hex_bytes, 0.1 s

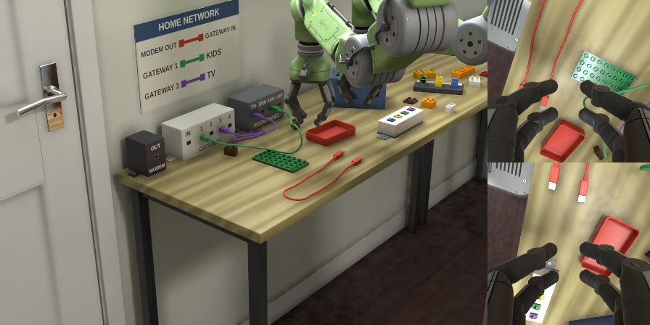R 278 627 1746, 1 100 0, -93 1 38, 24, tips 18 -20 147, 18 20 146, -18 20 147, -18 -20 147. L 143 627 1622, 1 100 0, -96 1 29, 24, tips 18 20 147, 18 -20 147, -18 -20 147, -18 20 147. Base. Camera 756, -1 42 91, 100 2 0

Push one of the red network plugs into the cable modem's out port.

8087F37F87F67FB800CE78008008008008008008008008008008008008097F47F87F67FA800CF68008008008008008008008008008008008007F9801800
